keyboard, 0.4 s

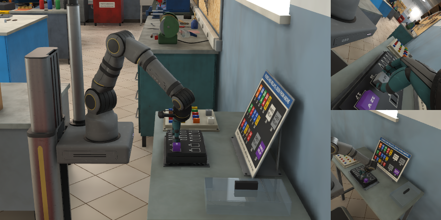R 46 633 1580, -3 100 0, -1 0 100, 23, tips 13 20 104, 20 56 106, 5 56 105. Base. Camera 681, 0 31 95, 100 -1 0

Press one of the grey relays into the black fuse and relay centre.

> f7 x16 thumb 1 14 -7 index -1 -8 -3 middle -1 -8 -3
